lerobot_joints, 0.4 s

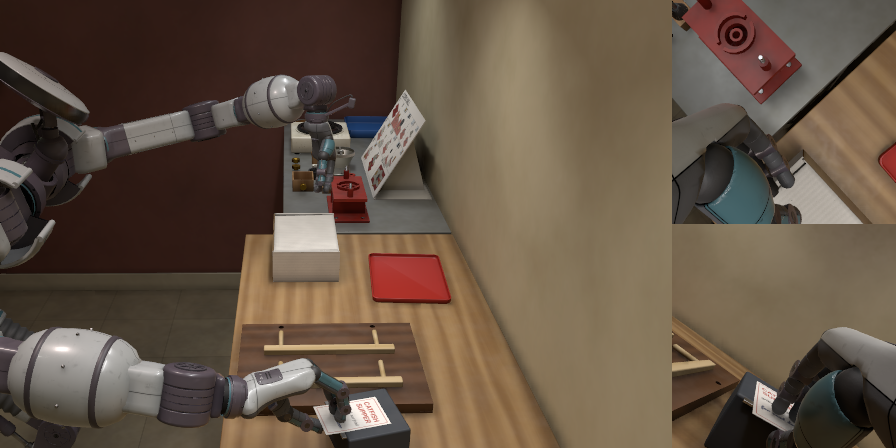R joints 141 87 -112 80 157 -24 -70, 800 -707 85, 60 15 -79, 76 19 62, 18, tips 21 37 153, 30 75 155, 6 77 155. L joints 128 42 -70 83 96 -104 123, 829 174 175, -10 -72 -68, -15 -67 73, 20, tips 22 -38 153, 30 -78 155, 6 -79 155. Torso joints 284. Base. Camera 739 -1707 866, 6 92 -40, 100 -6 3
{"right_j1.pos": 141.4, "right_j2.pos": 87.4, "right_j3.pos": -111.5, "right_j4.pos": 79.7, "right_j5.pos": 157.5, "right_j6.pos": -23.6, "right_j7.pos": -69.6, "right_grip.pos": 15, "right_thumb_x.pos": 21.3, "right_thumb_y.pos": 37.3, "right_thumb_z.pos": 153.0, "right_index_x.pos": 30.3, "right_index_y.pos": 74.7, "right_index_z.pos": 155.0, "right_middle_x.pos": 6.3, "right_middle_y.pos": 77.1, "right_middle_z.pos": 154.5, "left_j1.pos": 127.5, "left_j2.pos": 41.6, "left_j3.pos": -70.1, "left_j4.pos": 82.8, "left_j5.pos": 95.9, "left_j6.pos": -103.7, "left_j7.pos": 123.0, "left_grip.pos": 17, "left_thumb_x.pos": 21.7, "left_thumb_y.pos": -38.4, "left_thumb_z.pos": 153.2, "left_index_x.pos": 29.7, "left_index_y.pos": -78.2, "left_index_z.pos": 154.7, "left_middle_x.pos": 5.8, "left_middle_y.pos": -78.9, "left_middle_z.pos": 154.9, "t1.pos": 284.2, "forward.pos": 0.0, "left.pos": 0.0, "turn_left.pos": 0.0}

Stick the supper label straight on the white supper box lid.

{"right_j1.pos": 141.8, "right_j2.pos": 87.4, "right_j3.pos": -111.2, "right_j4.pos": 79.8, "right_j5.pos": 155.8, "right_j6.pos": -23.8, "right_j7.pos": -67.9, "right_grip.pos": 3, "right_thumb_x.pos": 21.4, "right_thumb_y.pos": 43.6, "right_thumb_z.pos": 153.0, "right_index_x.pos": 30.3, "right_index_y.pos": 64.1, "right_index_z.pos": 154.1, "right_middle_x.pos": 5.5, "right_middle_y.pos": 69.0, "right_middle_z.pos": 154.6, "left_j1.pos": 127.5, "left_j2.pos": 41.6, "left_j3.pos": -70.1, "left_j4.pos": 82.8, "left_j5.pos": 95.9, "left_j6.pos": -103.7, "left_j7.pos": 123.0, "left_grip.pos": 17, "left_thumb_x.pos": 21.8, "left_thumb_y.pos": -38.0, "left_thumb_z.pos": 153.3, "left_index_x.pos": 29.7, "left_index_y.pos": -78.5, "left_index_z.pos": 154.8, "left_middle_x.pos": 5.8, "left_middle_y.pos": -78.8, "left_middle_z.pos": 154.9, "t1.pos": 284.2, "forward.pos": 0.0, "left.pos": 0.1, "turn_left.pos": 0.0}
